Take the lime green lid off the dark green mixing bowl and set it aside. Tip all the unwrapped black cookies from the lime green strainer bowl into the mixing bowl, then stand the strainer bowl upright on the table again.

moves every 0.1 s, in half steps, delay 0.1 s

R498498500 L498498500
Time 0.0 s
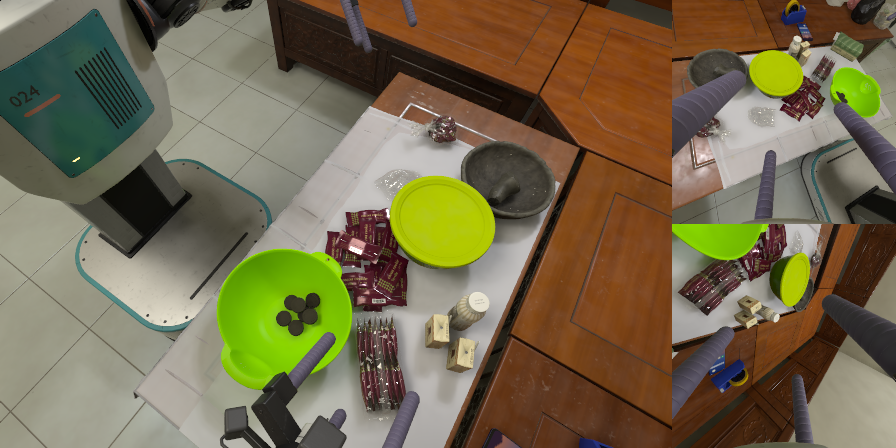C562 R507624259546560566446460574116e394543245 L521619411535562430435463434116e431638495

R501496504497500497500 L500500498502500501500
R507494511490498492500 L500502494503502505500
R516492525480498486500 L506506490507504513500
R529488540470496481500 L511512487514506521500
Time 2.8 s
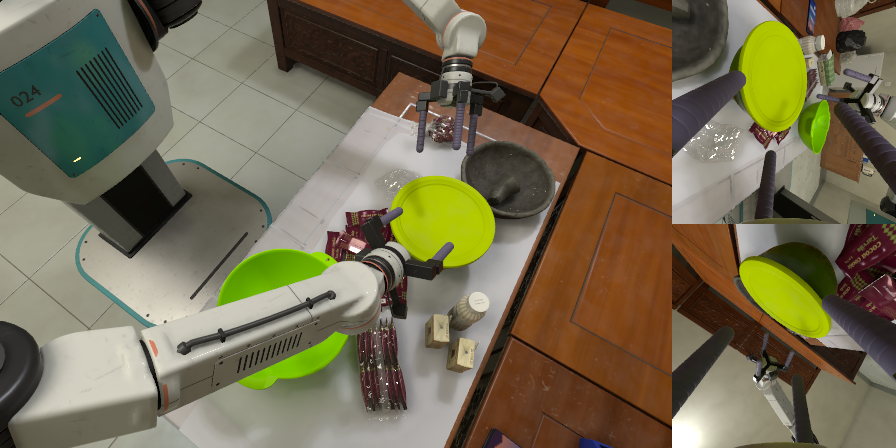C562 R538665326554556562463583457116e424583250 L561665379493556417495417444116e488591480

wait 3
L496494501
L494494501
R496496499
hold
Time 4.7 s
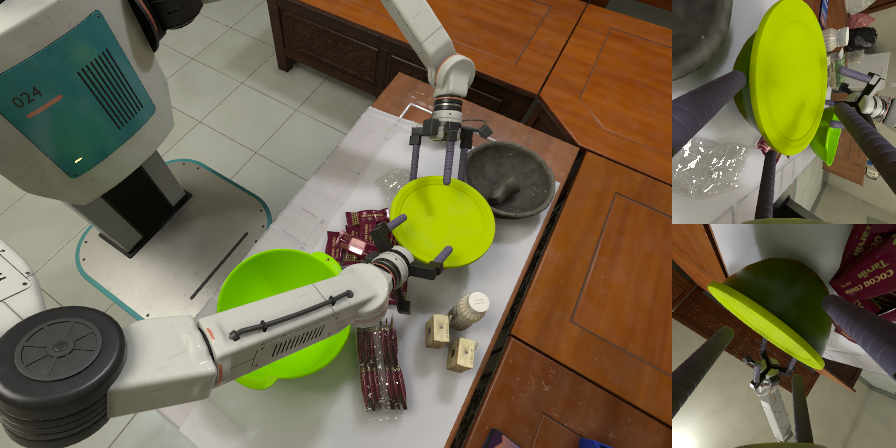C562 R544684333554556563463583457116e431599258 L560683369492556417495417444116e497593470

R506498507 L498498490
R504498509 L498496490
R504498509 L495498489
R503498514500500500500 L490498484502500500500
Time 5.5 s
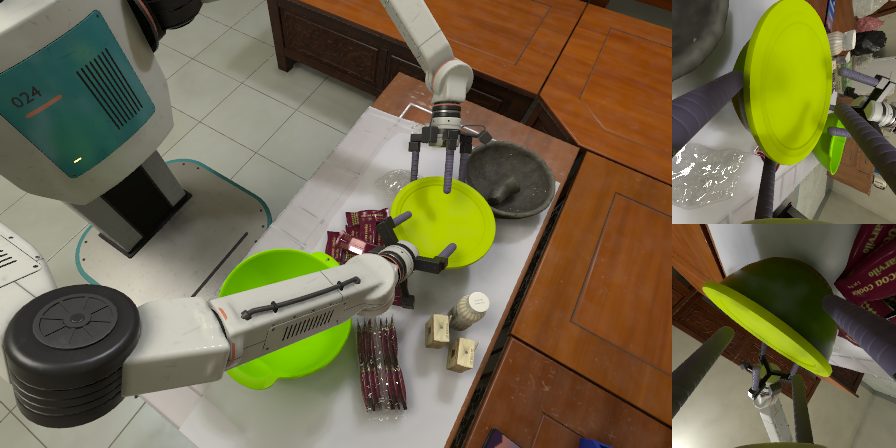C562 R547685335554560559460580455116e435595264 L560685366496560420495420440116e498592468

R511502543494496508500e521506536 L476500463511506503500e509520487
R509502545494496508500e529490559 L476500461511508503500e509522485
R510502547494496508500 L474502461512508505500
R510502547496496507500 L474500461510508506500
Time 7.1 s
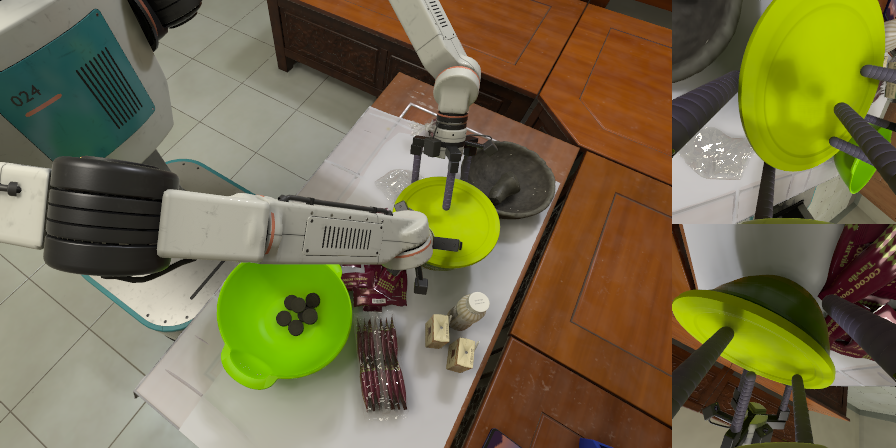C562 R548687336536585539443553437116e446578291 L560687364500584446495446416116e502582460

R504498532507496496500 L479496474493506506500
R500498518505498497500 L486494485497504503500
R498498509504500499500 L492494494496502501500
R496496499502500500500 L496494501498502500500
R495490495501500496500 L500492506498500499500
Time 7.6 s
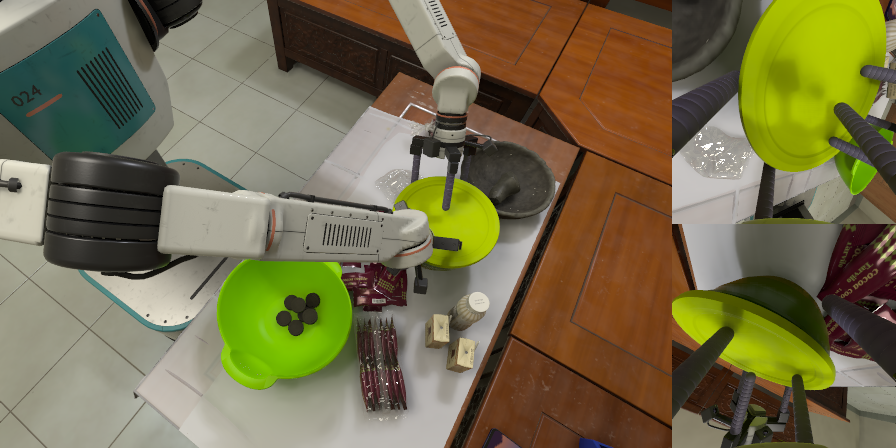C562 R548687335536586538443552436116e446577292 L560687364501585447495447415116e502582460

R494486491500500492500 L500488506495500497500
R492486494500498492500 L496486507495500495500
R489488499498500492500 L492486508496502493500
R484492504 L485490508
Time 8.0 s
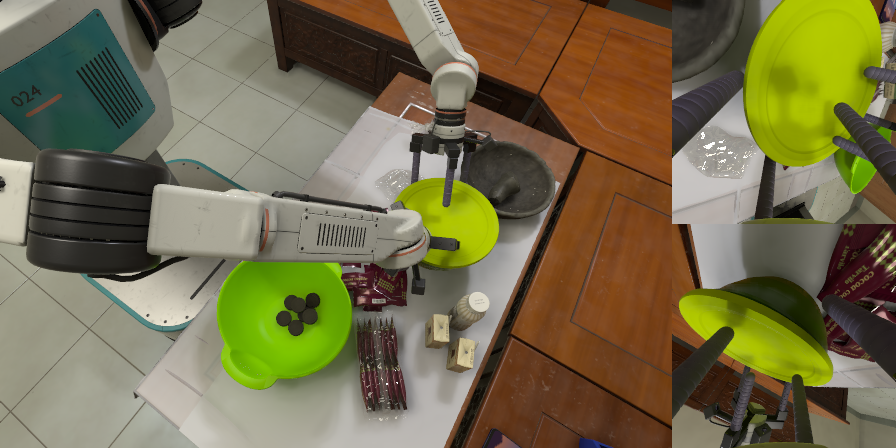C562 R547685334539584537445554436116e444573289 L560685366503583445493445417116e500582465

R481494507 L481494507
R483498504502498500500 L483496506498500500500
R486498501505498497500 L487498507494500501500
R487500497515498492500 L494500510484500504500
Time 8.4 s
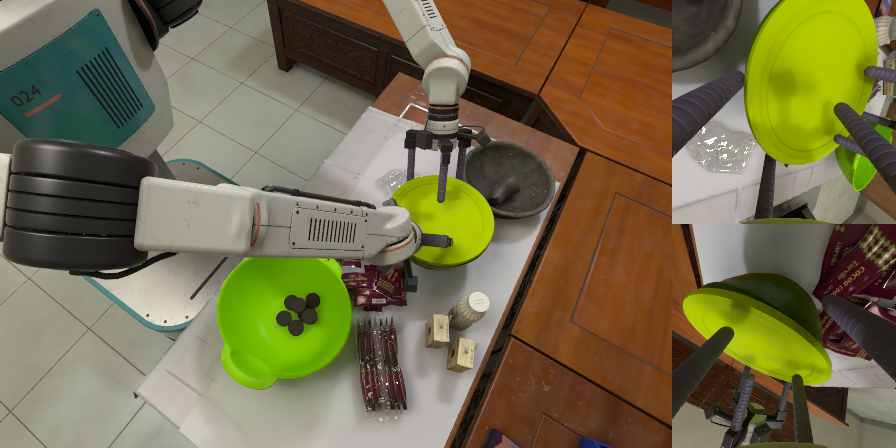C562 R544684335541584537446555436116e443570289 L557684367504583444492444417116e498583467

R489498488520500489500 L499498515477502506500
R490496484514500490500 L500494516484502504500
R488492486 L500488518494500500486
R484484483 L494480526496496499500
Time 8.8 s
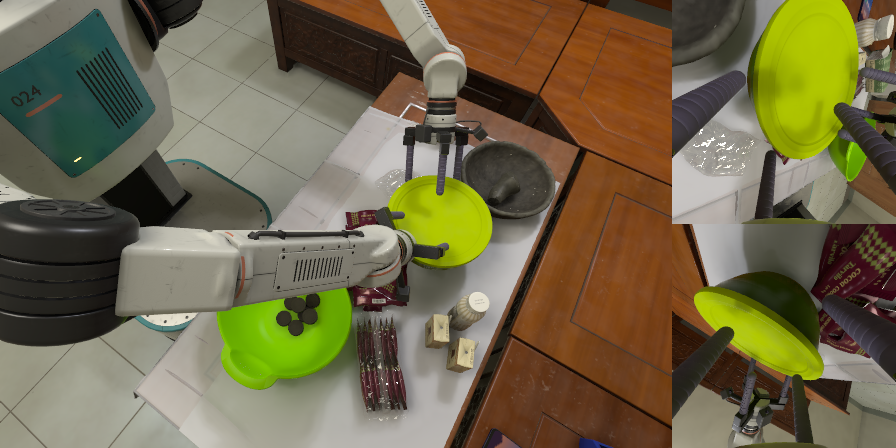C562 R542685333546577545450564442116e440575276 L557685370501576435493435424116e495588473

R476476477502500500500 L488476534493492498469
R474466471507500496500 L478472526486484493500
R474460471511500493500 L464474513479478491481
R477456473510500491500 L453476503473472490500
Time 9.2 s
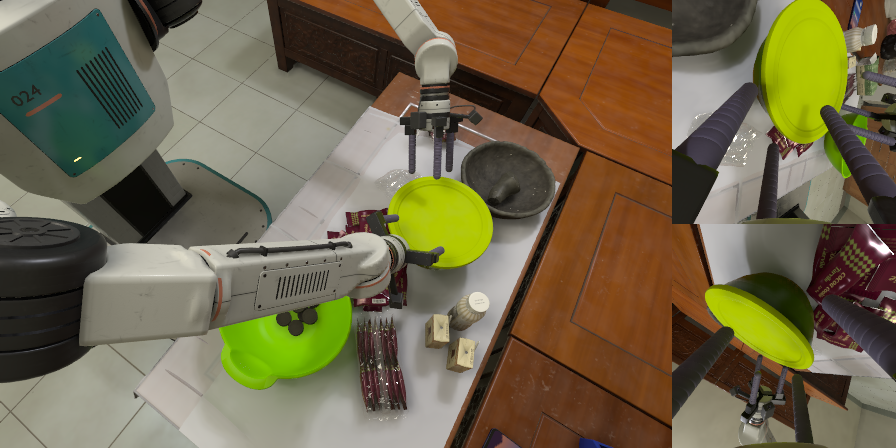C562 R537680329547574547452567443116e435572268 L555680376508571430496430428085e485593483

R480454478512498489500 L450478496470468489500
R485460483512500489500 L450480496470468487484
R490470486510500491500 L449482494468468487500
R492480494507498494500 L448484497468468487496
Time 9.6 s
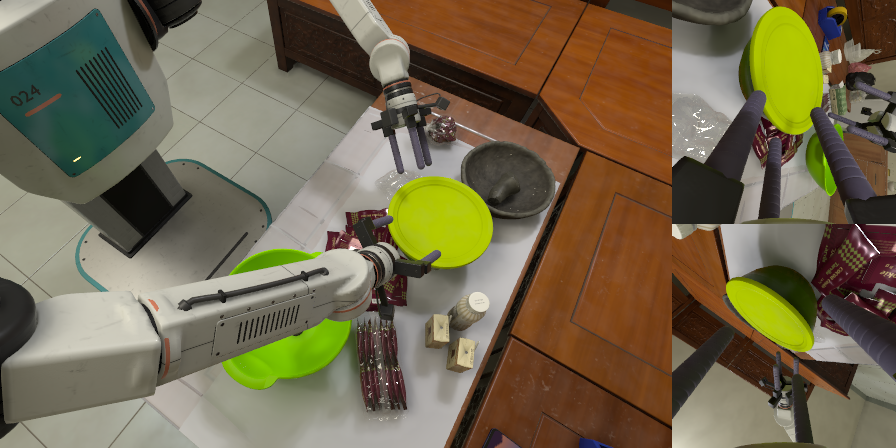C562 R533670324553566553458575450116e425573253 L544675376533551421505415447052e462605497

R495490497 L448488497468468487500
R498494499502500500500 L448490498468466487500
L448492498468466487500e421576505
L449494500470468487500e421580497
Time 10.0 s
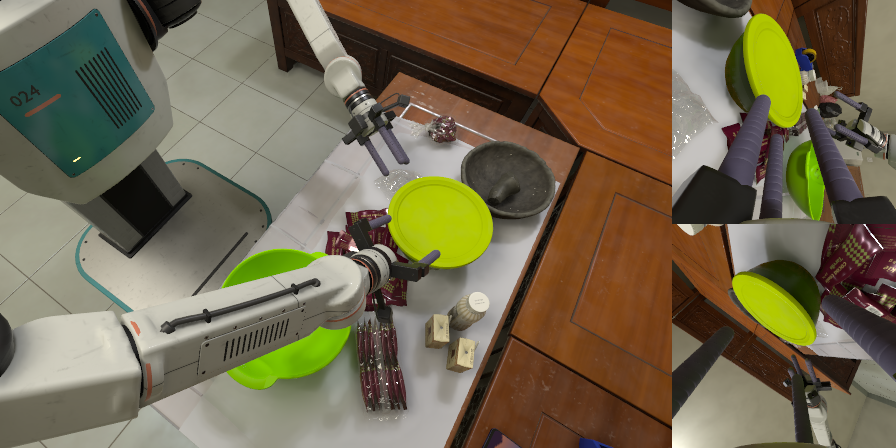C562 R532668323554564555459577451116e424574252 L533674376557529423508405470049e446617501

L451498500470468487500e427584487
R498498500 L456508498472470486500e428590477
L464518495474474488500e443586469
L482532492482482492500e471570466
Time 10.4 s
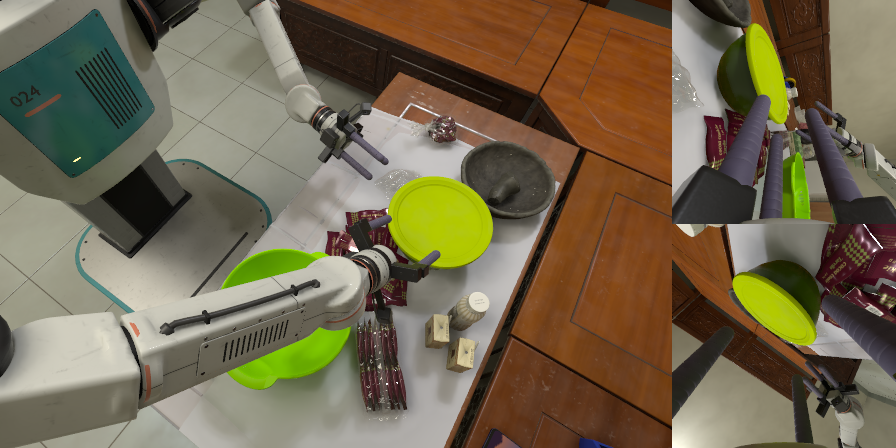C562 R532668323554563555459577451116e424574252 L524674376574509433503401490049e433631499

L499540488491490496500
L508534490
L506524492
L503512497500502500500
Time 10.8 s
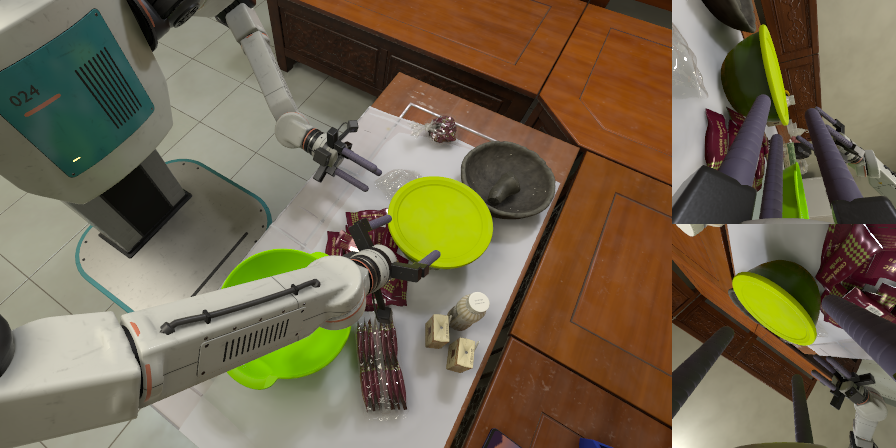C562 R532668323554564555459577451116e424574252 L522683374580500440500400500049e429644491

L500502500
hold
hold
L500500498
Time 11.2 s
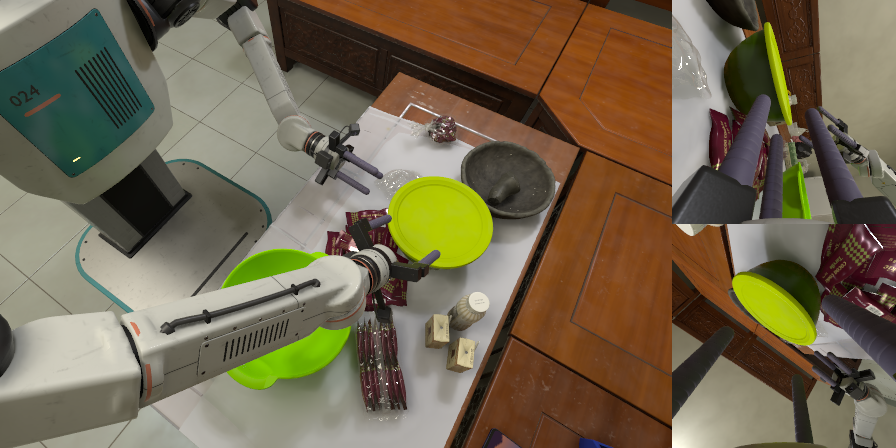C562 R532668323554563555459577451116e424574252 L523684373580500440500400500049e430644491

L512504491
L524508482500500500497
L534506477
L533504475
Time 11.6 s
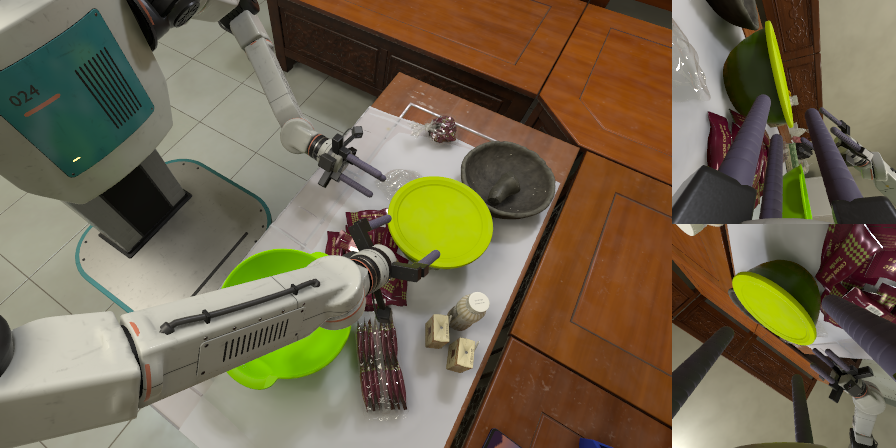C562 R532668323554564555459577451116e424574252 L526685371580500440500400500049e431647489

L528502479500500500496
L522498482500500500486
L519498485
L517498485500500502491
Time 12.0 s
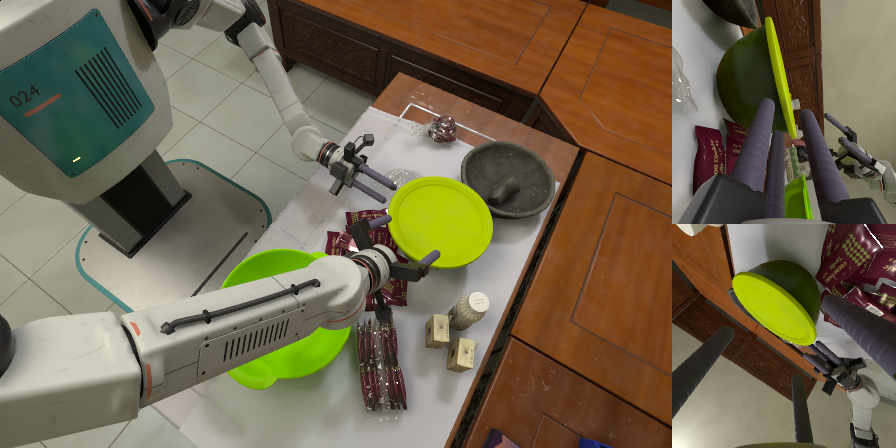C562 R532668323554564555459577451116e424574252 L532686367580500440500400500033e435653485

L514498488
L511498493
L505498497
L501498498
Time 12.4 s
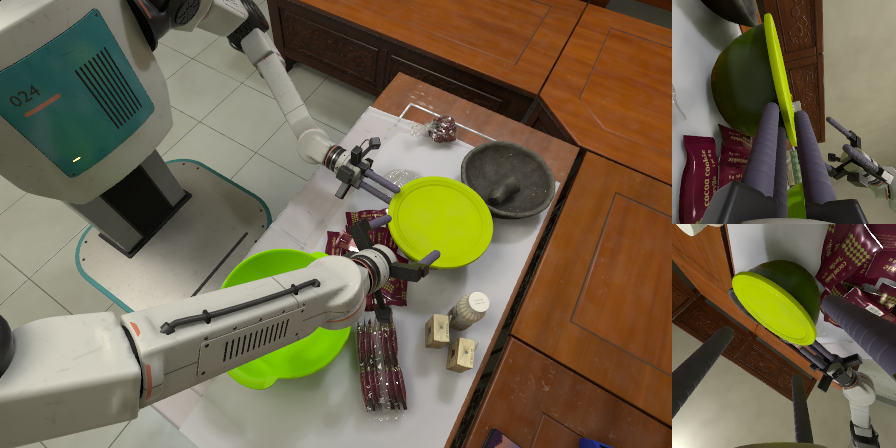C562 R532668323554564555459577451116e424574252 L536686364580500440501400500024e437655482

hold
hold
hold
L496496501
Le507496502
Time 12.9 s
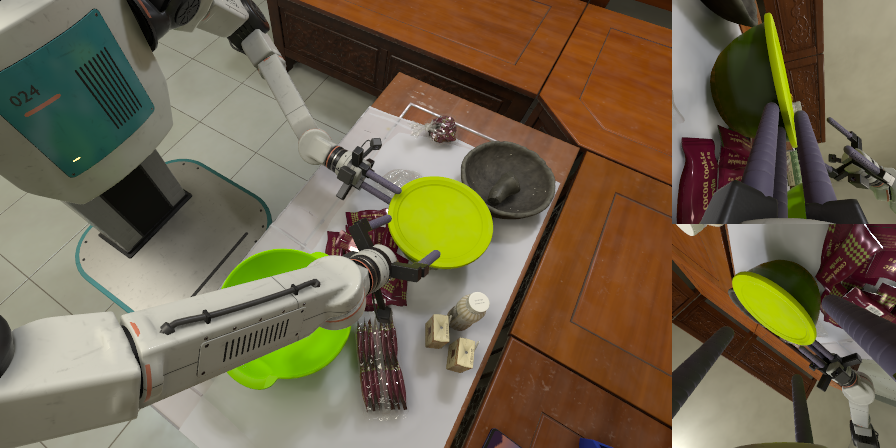C562 R532668323554563555459577451116e424574252 L536686364580500440501400500024e437655482

hold
L498498500
hold
L498498500500500498476
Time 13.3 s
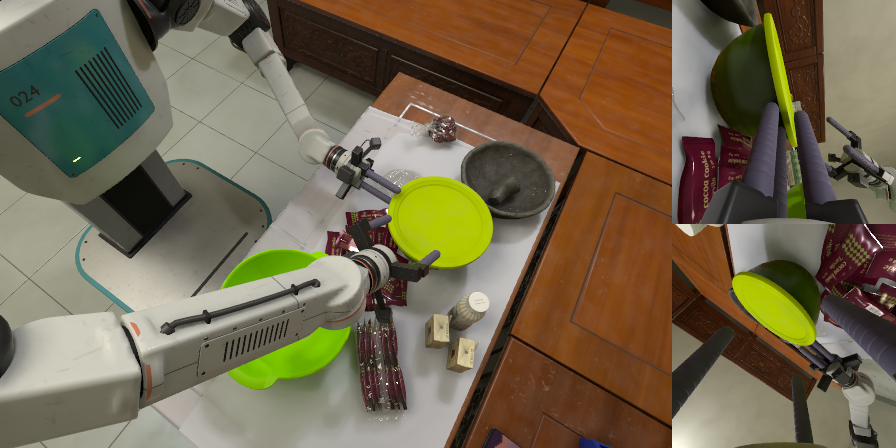C562 R532668323554563555459577451116e424574252 L536686364580500440501400500024e437655482

hold
hold
hold
hold
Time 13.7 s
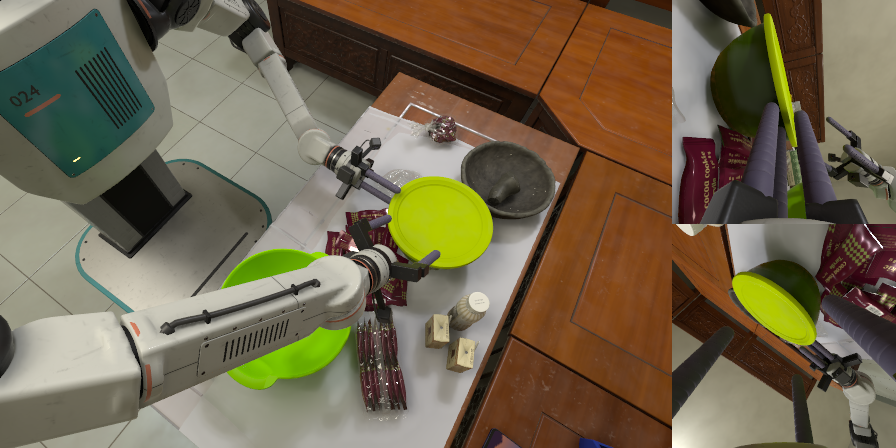C562 R532668323554563555459577451116e424574252 L536686364580500440500400500023e437655482

hold
hold
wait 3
L500496500500500498500
L500492500496500493500
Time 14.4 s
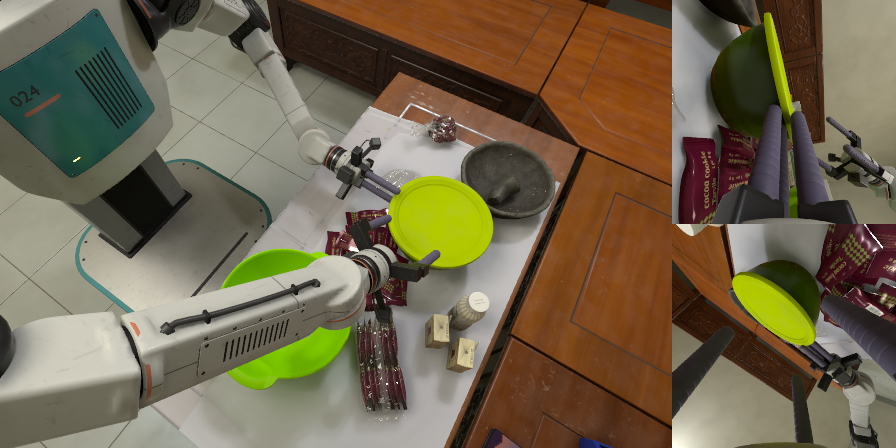C562 R532668323554563555459577451116e424574252 L536686364580500440500400500016e437655482

L498488500493500489500
L498484499494500493500
L498480500
L498474500500500500500
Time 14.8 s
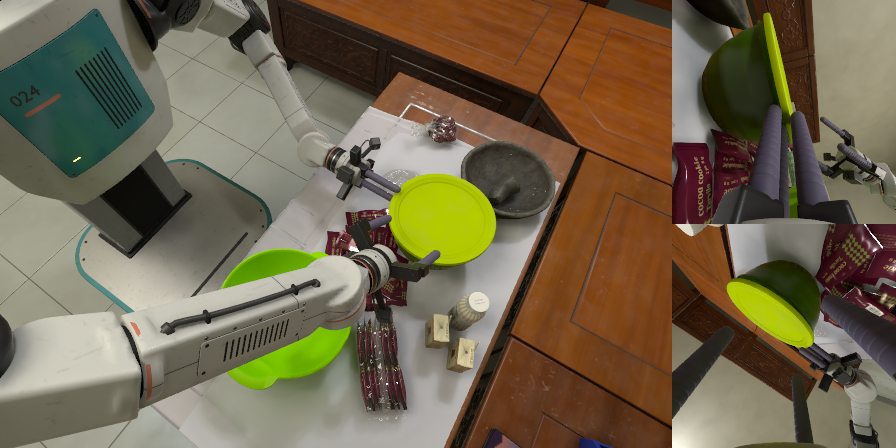C562 R532668323554564555459577451116e424574252 L536683364580494440495400504015e437655482

L498472499503500503500
L500474498503500505500
L498480499503500503500
L498486500
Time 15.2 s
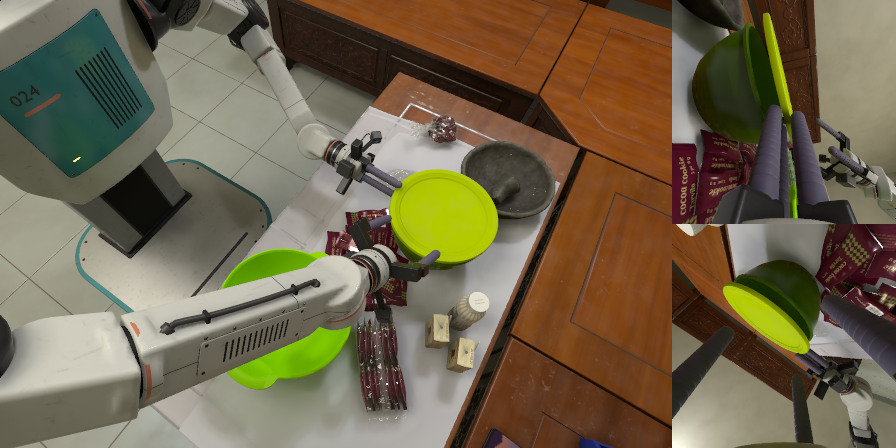C562 R532668323554563555459577451116e424574252 L536679364580498440498400502015e436654483

hold
L498496500500500500500
hold
hold
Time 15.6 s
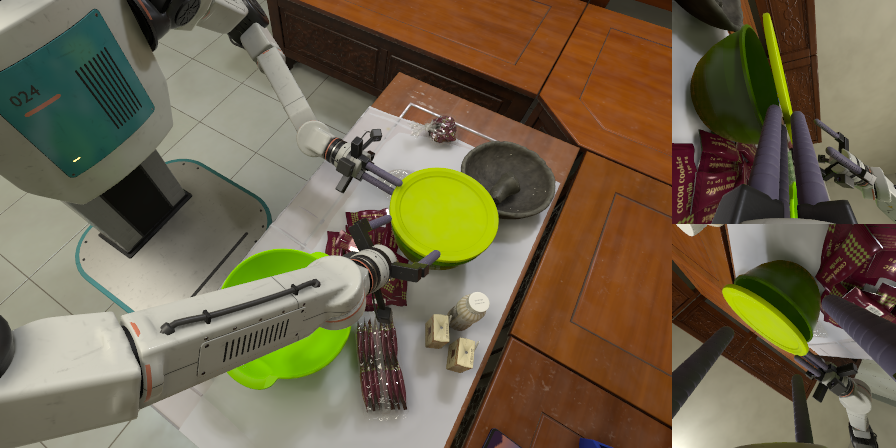C562 R532668323554563555459577451116e424574252 L536678364580498440499400501015e436653484

hold
hold
hold
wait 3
R487496497497494497491 L494494508
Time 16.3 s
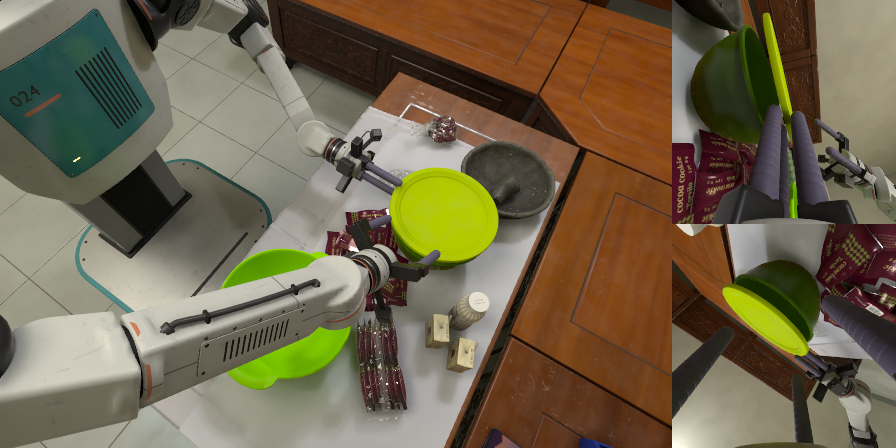C562 R532668323554563555459577451116e424574252 L536678364580498440499400501015e436653484

R474494494494488491483 L488490517
R454492491488480486500 L480484534
R436490489483470482476 L473482548
R431488486482466478500 L466482556
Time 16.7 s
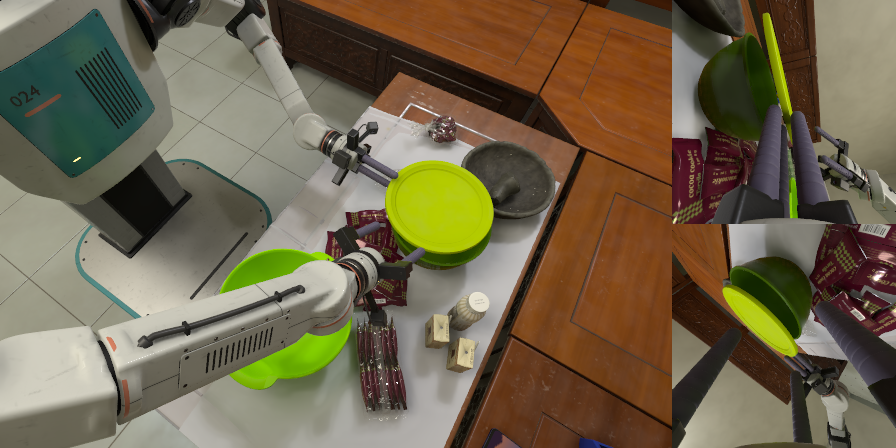C562 R525667322552563557471576442094e420574248 L533676370580499440499400501015e434649488

R430490484482466478500 L464482561e458448537
R431492486483466480491 L463484565e438454532
R431492486483466480500 L463488567e439452528
R428494485481466480491 L462492569e451442529
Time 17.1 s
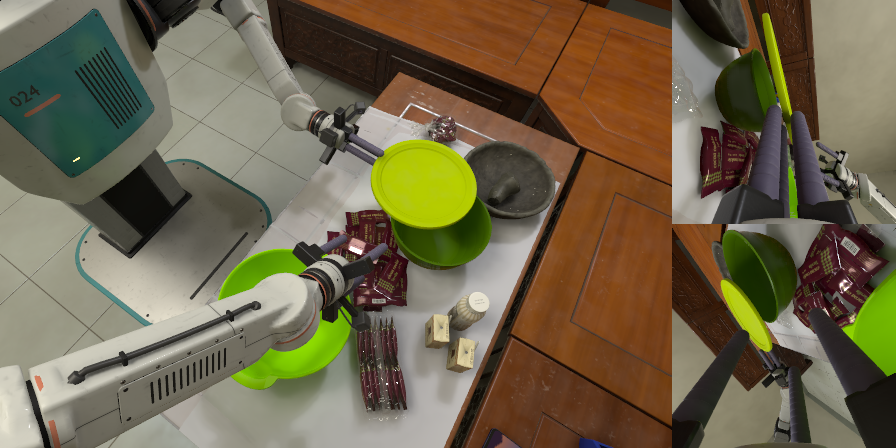C562 R510665319548563561501569428081e408573239 L525673383580499440499400501015e425637496

R426494483480466478500 L460498572500500500500e457436525
R424496484480464476492 L459506574e463432524
R420496483480462476500 L458512579e474434519
R415498482478460477495 L456522581e479440515
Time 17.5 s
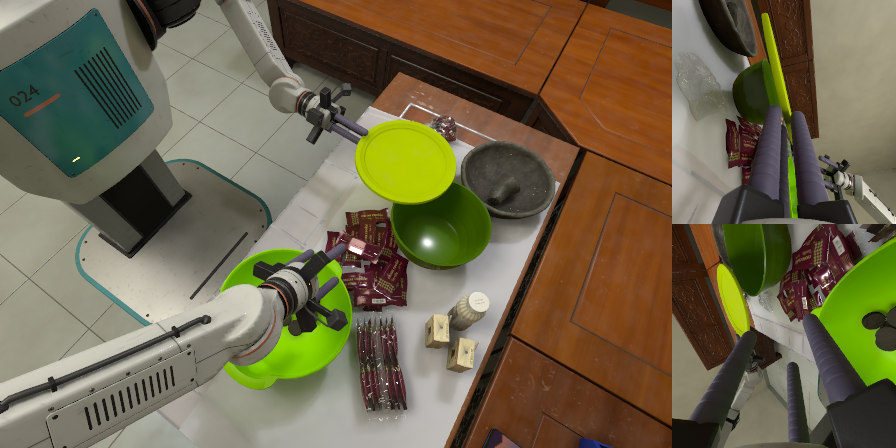C562 R494664315543565563532554422064e396573232 L516673399579500439500400500015e415622502

R413500482477458475500 L456530579500498498500e482450511
R413500480477458473500e428512475 L456536579
R415502480477458475500e426512477 L457544577
R415504480475458475500e427514481 L459550574
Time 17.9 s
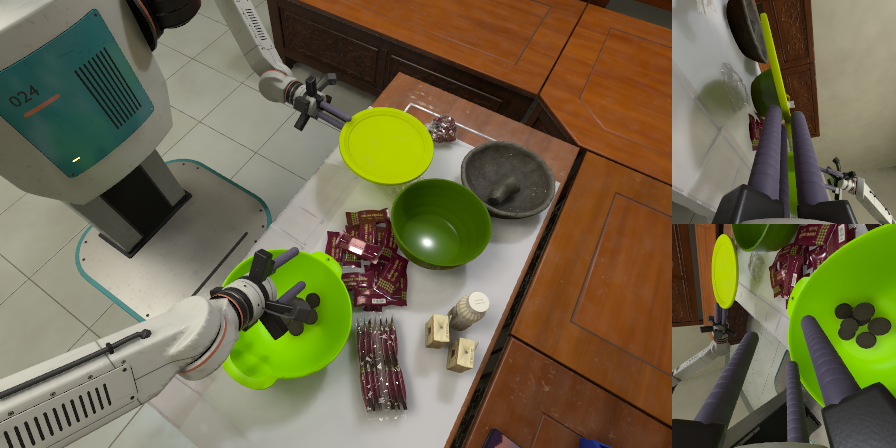C562 R475665311537568563564531429060e380575225 L507681417580500440500400500015e411610505

R415506480475458475500 L462552569
R413508480477458475500 L466554562500500500500
R413510480477458475500 L471558550500500502500
R415510480477460475500 L479558538
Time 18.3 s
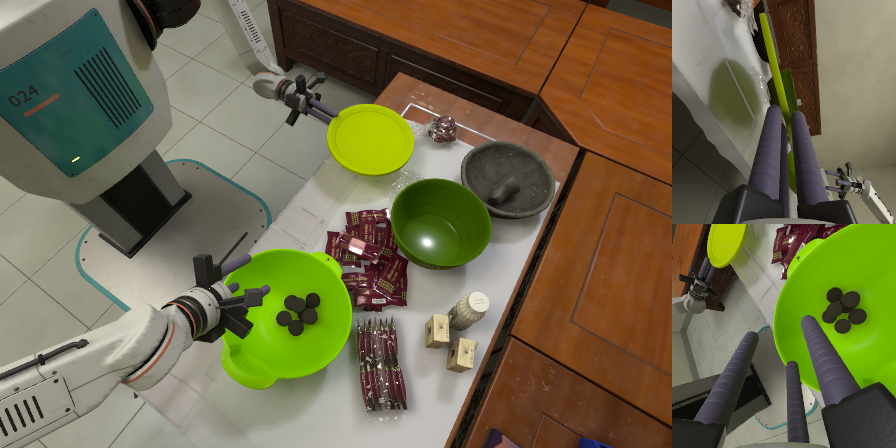C562 R454666306531573561589501454060e358579222 L498694432580500440500400500015e410611505

R423516482478462479500 L487558522502500501500
R434526483481468482500 L494556510503500503500
R453536487486478487500 L499550504503500503500
R471544493492486494500 L499542502
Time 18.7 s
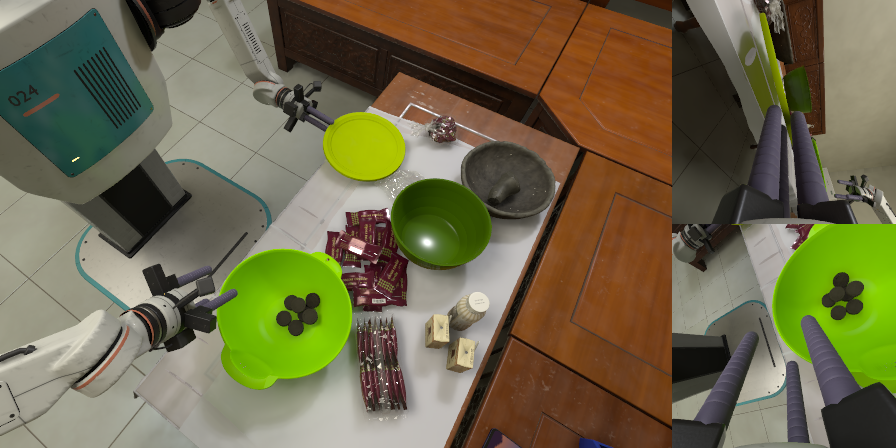C562 R441671303529577558595483475060e346582222 L497706435580502440502400499015e410617503

R487540497 L498532500502500501500
R496528499498498500500 L500522500503500503500
R498514500 L500514500
R498504500 L498508500
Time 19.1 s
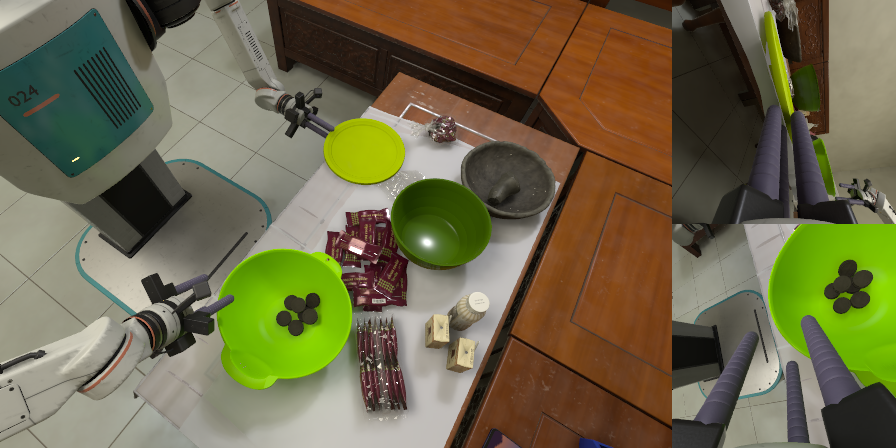C562 R439678302527578557596481480060e346585221 L497712436580503439503400498015e411622502

hold
hold
L500498500
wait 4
L500500500
hold
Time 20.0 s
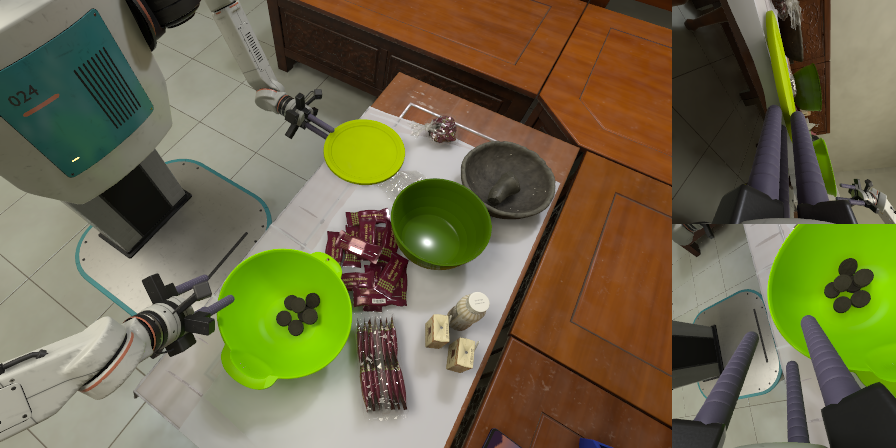C562 R439679302527578557596481480060e346585221 L497713435580504440503400498015e412623502

hold
hold
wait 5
R501512504 L500498500500500500512
R504526507 L500498500500500500531
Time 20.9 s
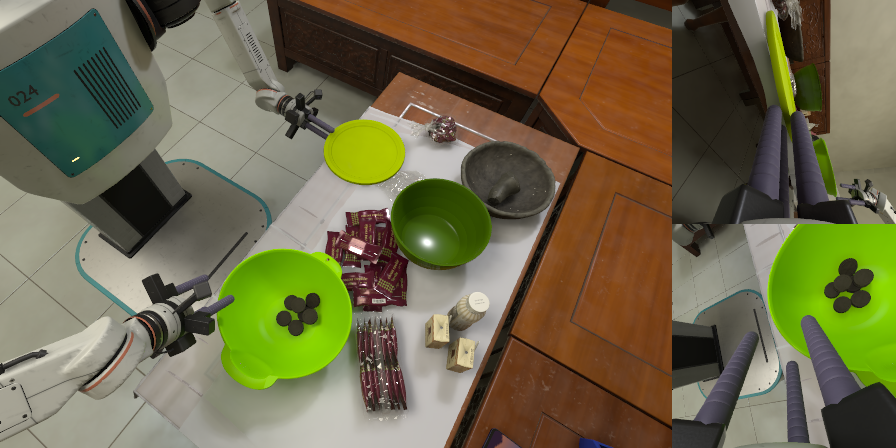C562 R439679303527578557596481480060e346585221 L497713435580504440503400498015e412623502

R508542515e538518497
R510554522
R511552526 L497500503
R513542526500500498475 L491498506
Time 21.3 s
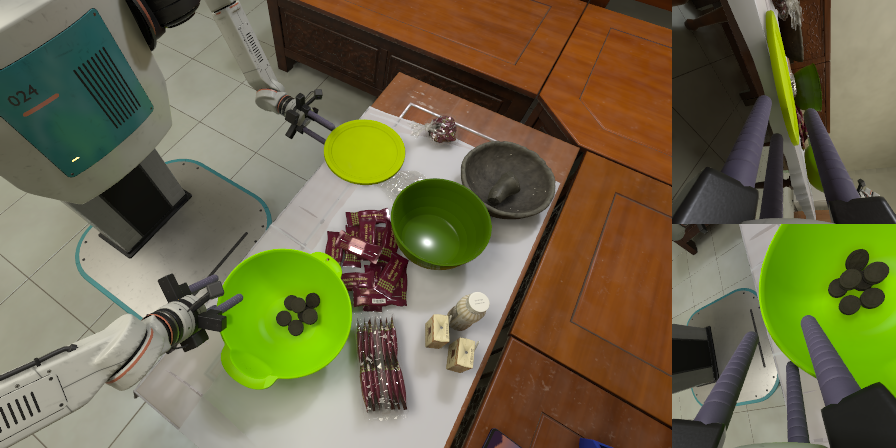C562 R441689307527578557596482480059e355588221 L497713435580504440503400498047e412623502

R509528520 L483496513
R503516512500500500460 L476492518
R501504504500500500460 L472476519
R498500500500500500470 L473456517
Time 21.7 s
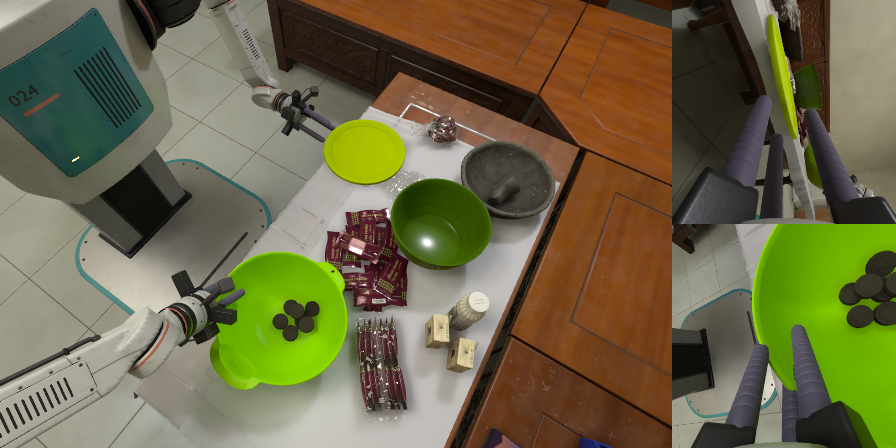C562 R443695310527578557596481480016e365590221 L492711439579504439503400498047e409619503

L479434514
L484418510
L489412507
R500498500500500500500 L491418504
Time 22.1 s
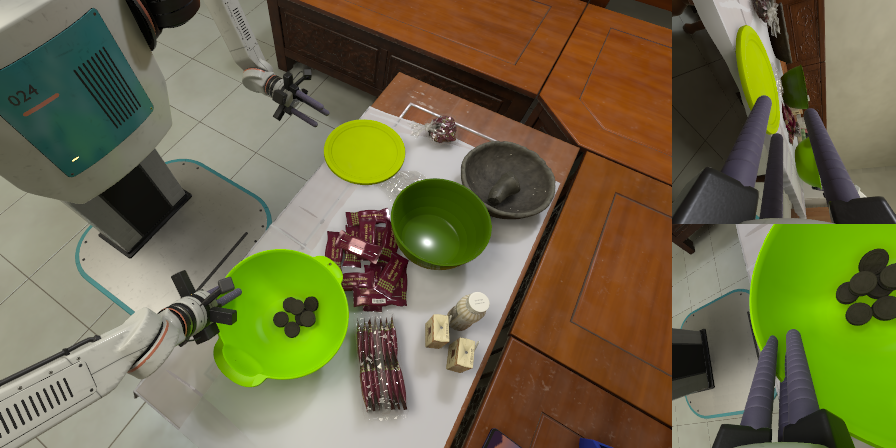C562 R443694310527577557596481480014e364590221 L489697442579505439504400497047e407607505

R500488500 L495440503e505444505
R498474500 L497462503e520462505
R500452500 L498480500e516482504
R500434500 Le505498503
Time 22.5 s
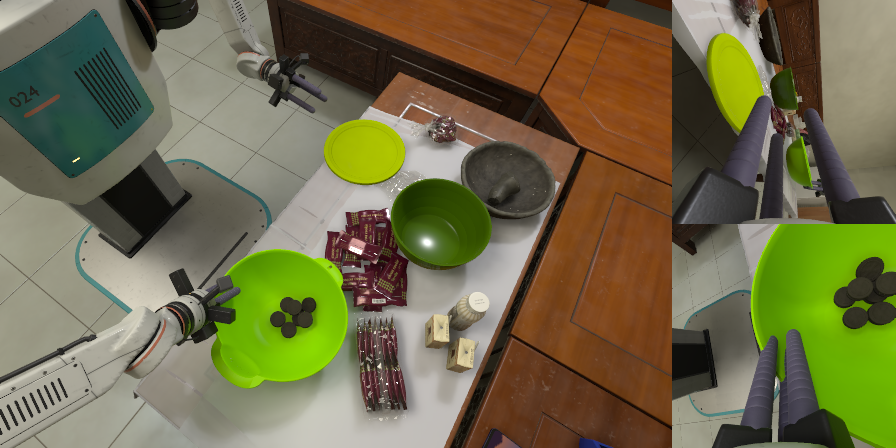C562 R443691310527577557596482480014e363589221 L488686442579505439504400497047e408594506

R498440500
R500456500
R500476500
hold
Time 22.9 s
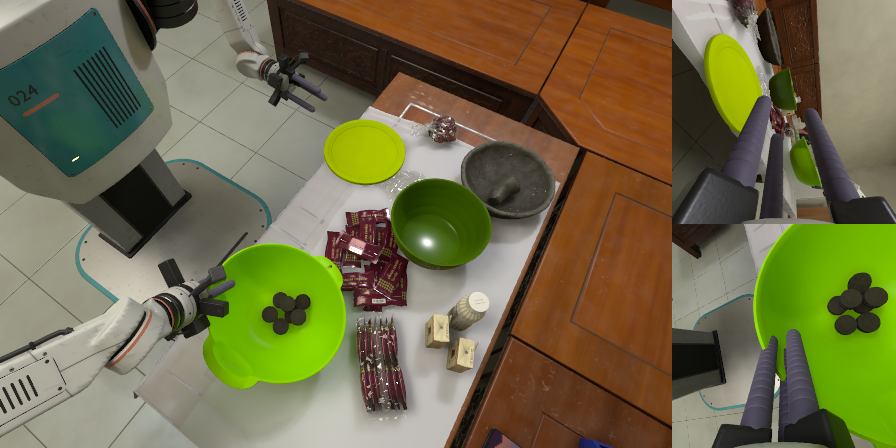C562 R443680310526578557596482480014e358583221 L488686442580504440503400498047e409593506

hold
hold
R500498500499500496500
R500496500
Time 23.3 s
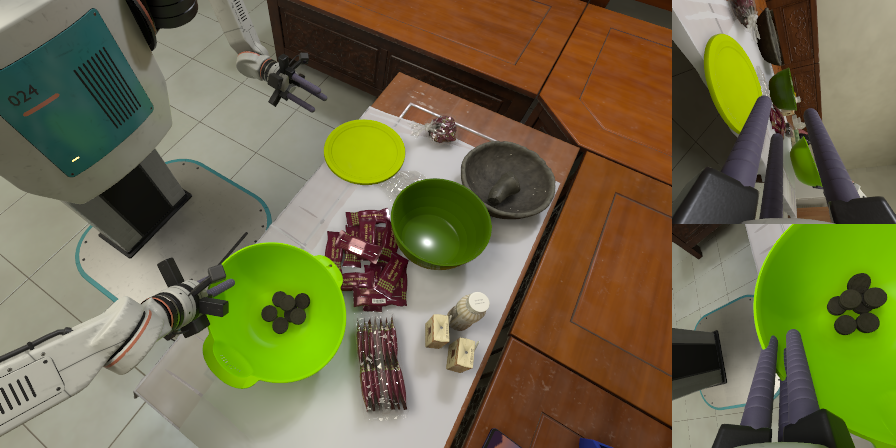C562 R443680310527577557596482480014e358583221 L488686442580504440503400498047e409593506

R503488503
R509476510501500496500
R518460524505498495500
R528446538507498494500
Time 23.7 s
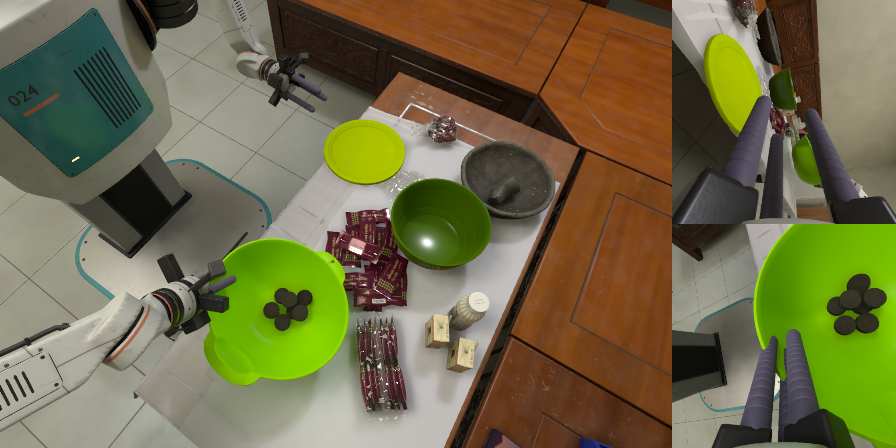C562 R444676312528577558596480480014e358582221 L488686442580504440503400498047e409593506

R544442553506498492500e551482508
R556444567506500492500e573478513
R560448574508500492500
R562450577508500492500
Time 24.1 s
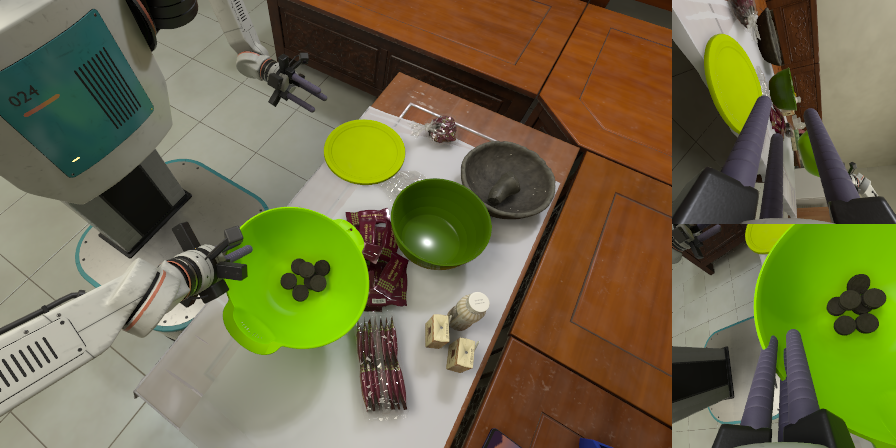C562 R457663327530572563595478480014e375576224 L488686442580504440503400498047e409593506

R563454581509500494500
R566458583509502496500
R566464585512506499500
R566468585515508502500
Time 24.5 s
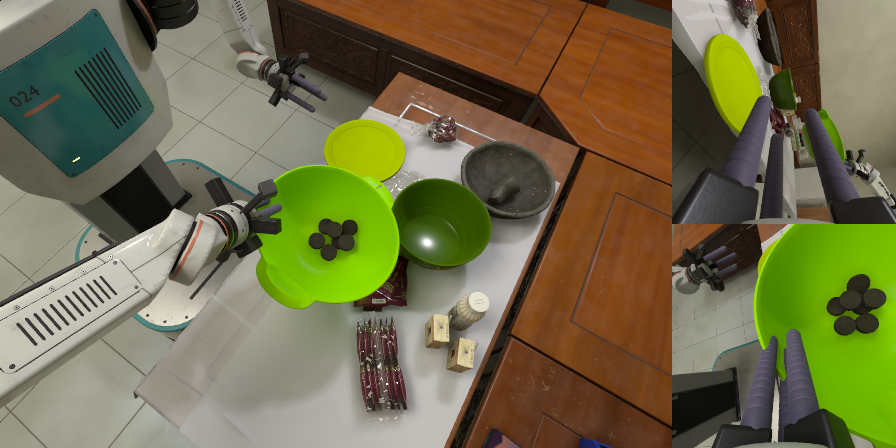C562 R469656343531568566595478478014e391570230 L488686442580504440503400498047e409593506

R567472586516510504500e584500549
R569472586516510504500e581502554
R569472586516510504500e577498559
R568472584516510504500e571502563
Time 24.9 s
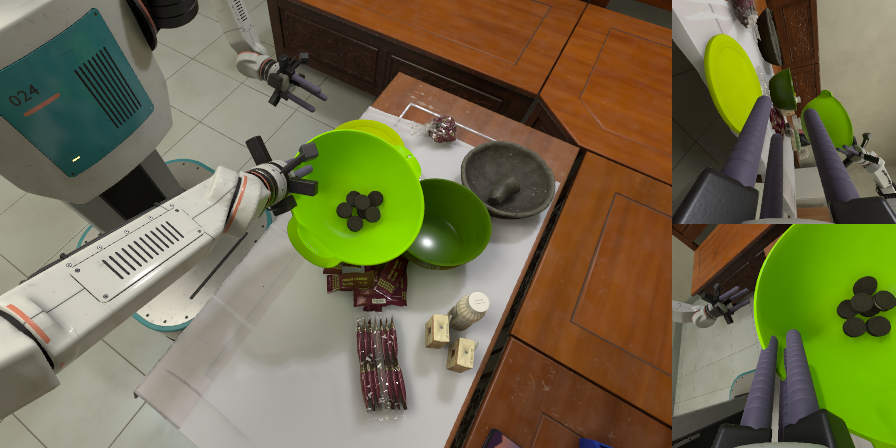C562 R484650362532562572594486470014e411569242 L488686442580504440503400498047e409593506

R566474585516510504500e568506566
R568472584516510506500e564508567
R569472586516510506500
R569472586516510504500
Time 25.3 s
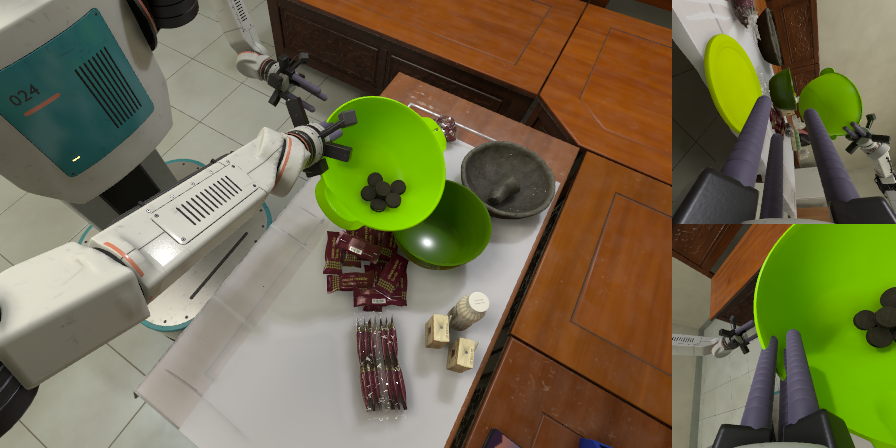C562 R501644384533555577592497462014e429573259 L488686442580504440503400498047e409593506

R568474584516512504500
R567472580516510504500
R562472561518508506500
R555470532522508507500
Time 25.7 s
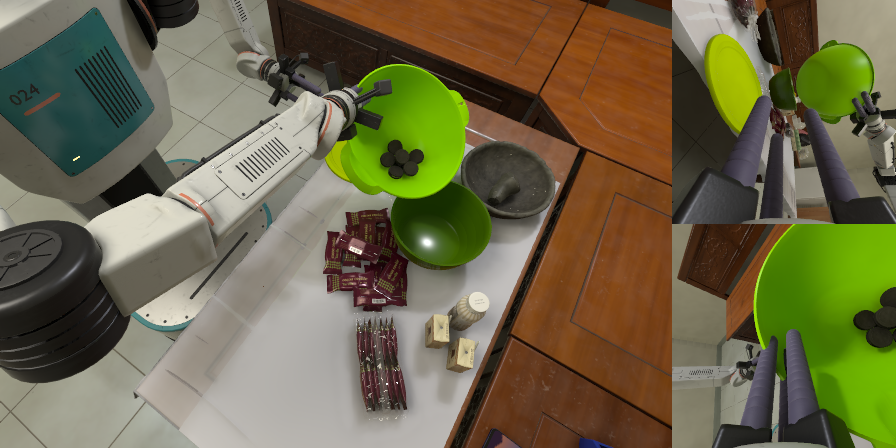C562 R514639400535548580590506457014e437577270 L488686442580504440503400498047e409593506

R544470493529506507500
R534472463531504509500e483608465
R528474439535502510500e471606460
R524472430537500509500e464606464
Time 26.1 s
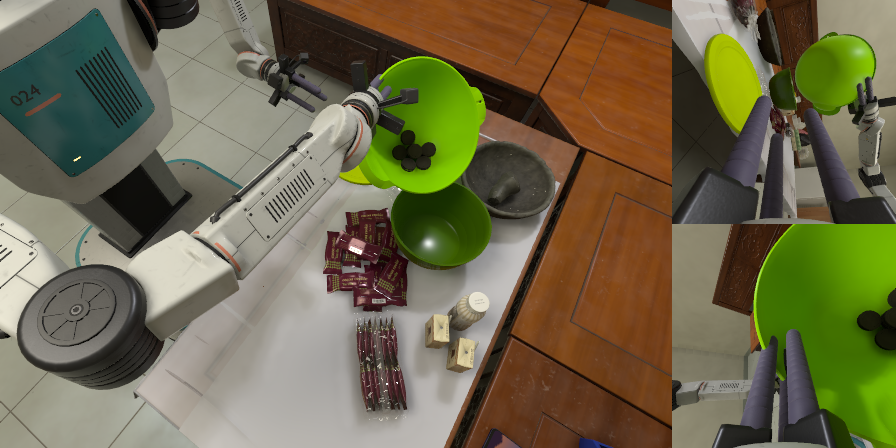C562 R523633397535533588587523457014e438597268 L488686442580504440503400498047e409593506

R523476426537500509500
R524480424535500510500
R521484429533500510500
R520486433531502509500
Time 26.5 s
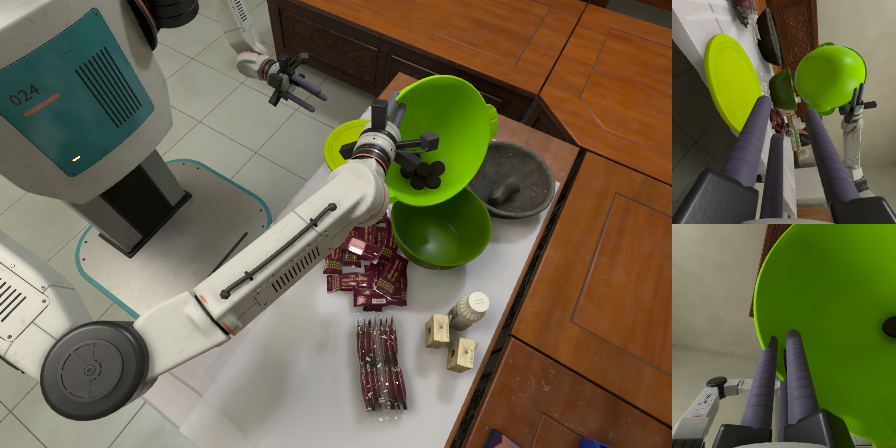C562 R529629379533509594584542467014e428623262 L488686442580504440503400498047e409593506

R518490440529502509500
R517492444527500508500
R516494447526500506500
R514496449524500506500
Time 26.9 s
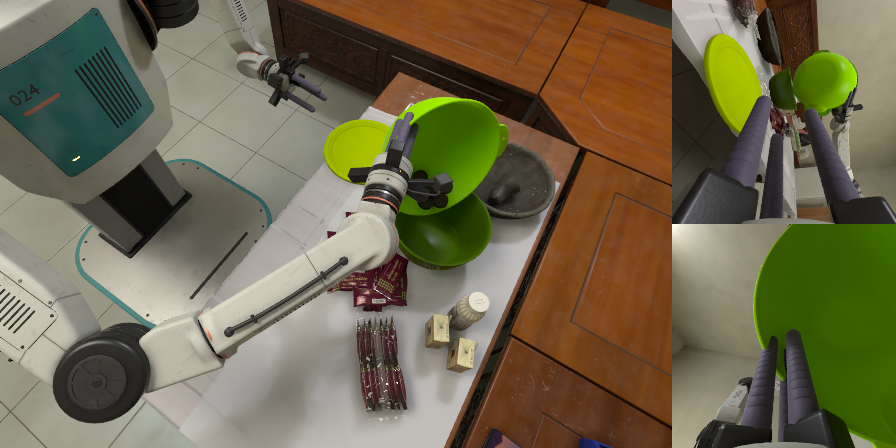C562 R533627366533491594581554477014e424634264 L488686442580504439503400498047e409593506

R515496451524500506500
R515492453524500506500
R513492453524500506500
R513494453524500506500
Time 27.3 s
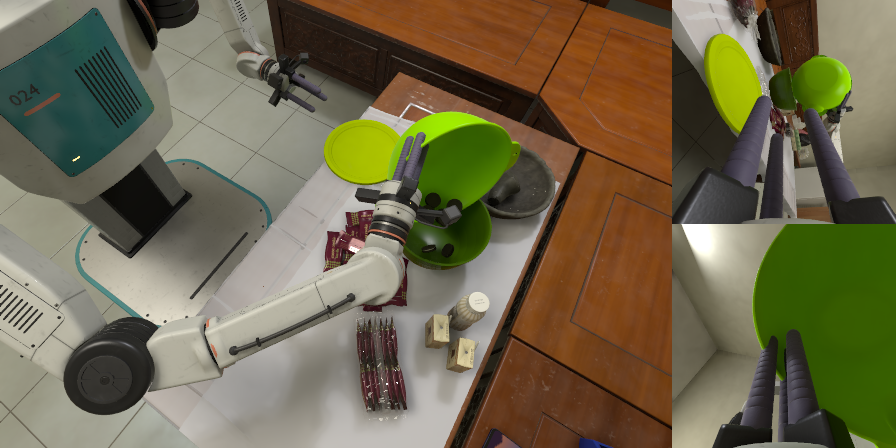C562 R537627356534477591578562487014e422640266 L488686442580504440503400498047e409593506

R513496453524500506500
R513496453522500507500
R515498451522500507500e499520523
R513500453524500506500
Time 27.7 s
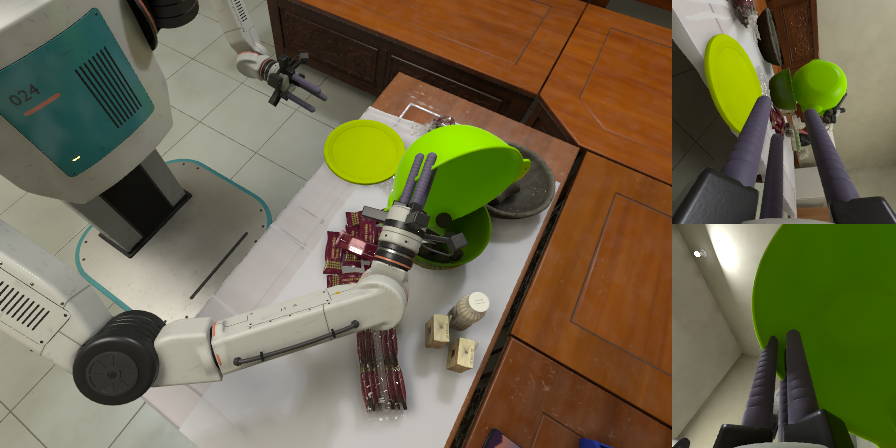C562 R540627345535464586574567498014e421644270 L488686442580504440503400498047e409593506

R511500460520500505500
R509498469516502504500
R505496480511502501500
R500498492506500500500
